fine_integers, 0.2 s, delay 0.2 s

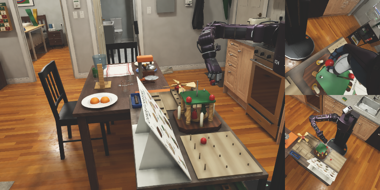R 384 -105 208, 6 -21 -98, -28 94 -22, 19, tips 12 23 104, 20 54 105, 5 55 106, -8 36 47, -18 35 43. Base. Camera 792 913 617, -5 -91 -40, -100 8 -5
38408,-10471,20789,-4447,30581,-3394,1883,1224,2305,10417,2009,5444,10513,512,5451,10577,-847,3556,4697,-1838,3525,4261,0,0,0

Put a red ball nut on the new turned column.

41347,-13951,18572,-8082,30185,-702,429,1290,3318,10201,1929,4966,10391,499,4816,10351,-893,3502,4753,-1790,3550,4331,-2,6,0
